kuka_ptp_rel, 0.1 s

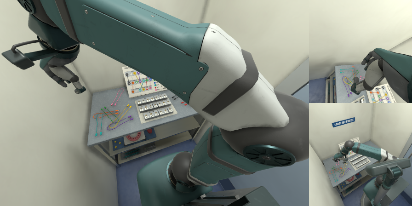R joints -46 -11 86 68 1, 340 313 529, -1 0 -100, 70 71 -1, 30, tips 16 15 111, 16 76 108, 6 44 74. Torso joints 639. Base. Head -19 47. Camera 15 147 740, 65 -22 -73, -32 -95 0

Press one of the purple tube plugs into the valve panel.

PTP_REL {A1 1.02, A2 1.59, A3 2.29, A4 -3.72, A5 -0.10}
GRIP(19.9)
SET_thumb({thumb_x 0.5, thumb_y 2.5, thumb_z 0.1})
SET_index({index_x 0.5, index_y -2.1, index_z 0.0})
